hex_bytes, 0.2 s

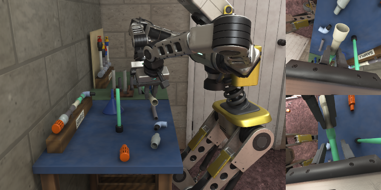R 10 301 1044, 11 90 -42, -98 2 -20, 44. L 23 300 977, -7 87 48, -98 3 -21, 18. Base. Camera 472, -1 29 96, 100 2 0

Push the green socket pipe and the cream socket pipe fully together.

80180077B8008008009A9800800800800800800FFF800800800
